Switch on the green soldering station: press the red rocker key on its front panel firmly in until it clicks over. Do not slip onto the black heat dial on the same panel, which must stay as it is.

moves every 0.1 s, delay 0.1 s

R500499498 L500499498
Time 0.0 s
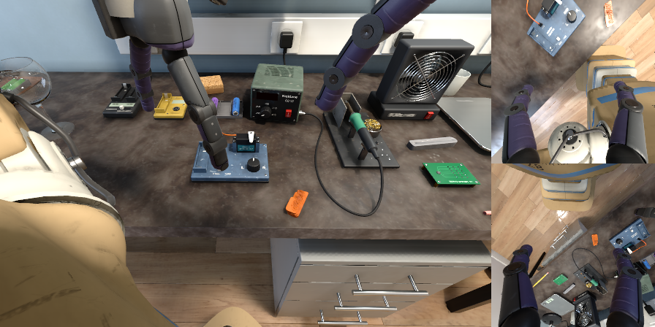C546 R527523277500600500430500572126t500426646i500574647e551484225 L479541305500600500570500429126t500575646i500426647e422479311

Lt500492504i500504502
Lt500463510i500519507
Lt500431507i500542510
Lt500410489i500553507
L500498499t500424476i500549502
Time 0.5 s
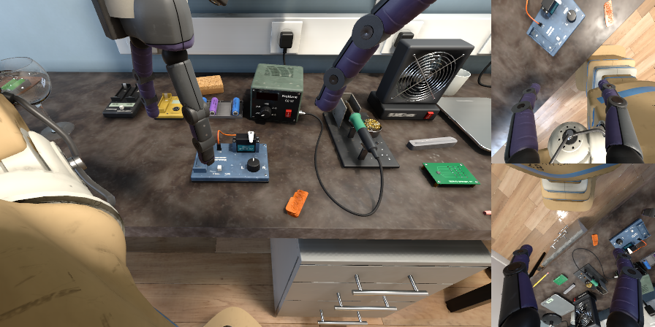C546 R527523277500600500430500572126t500426646i500574647e551484225 L478541305500600500570500429078t500538656i500443653e421479311

Lt500456478i500530499
Lt500481487
Lt500485489i500519499
Li500520498
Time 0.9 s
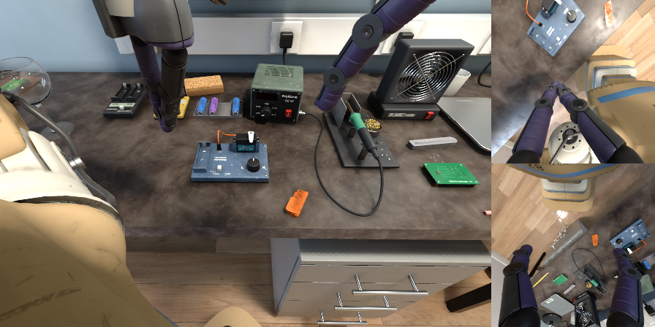C546 R527523277500600500430500572126t500426646i500574647e551484225 L479541305500600500570499429000t500479644i500470658e421479311

L505501502502500498500t500485488i500516499
L512503508505499496500t500484487i500519498e502499500
L522506517508499493500t500484486e507499503
L531509525510499491500i500518498
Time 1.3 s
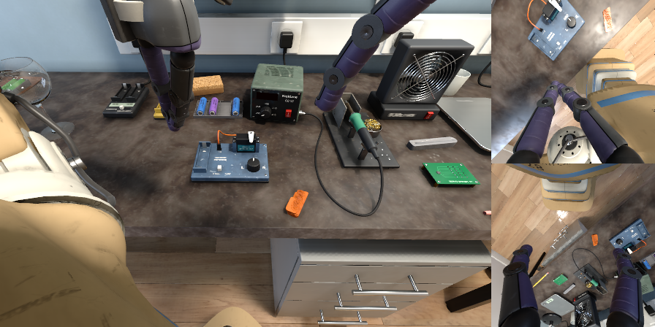C546 R527523277500600500430500572126t500426646i500574647e551484225 L481542307503600503570500429000t500480645i500470658e422479311

L536512530511498490500t500484486
L537513532511498489500t500485486i500516499
L535515531512499489500t500482483i500513499
L534517531512499489500t500485485i500516499
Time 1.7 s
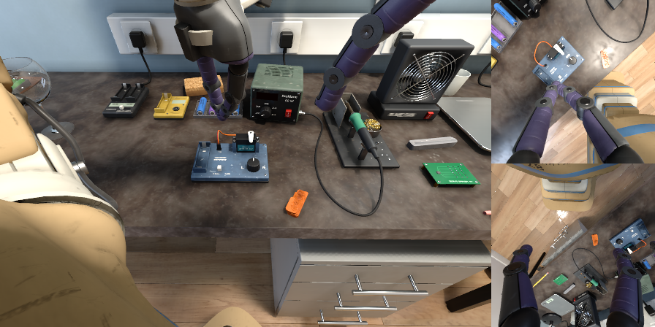C546 R527523277500600500430500572126t500426646i500574647e551484225 L496547321516597518572501431000t500480643i500470658e429479315

L534520531512498488500t500485485e522510523
L532523531512498488500t500483483e524515527
L528525530512499489500t500486486i500515499e524519528
L523524526512499489500t500484484e522518524
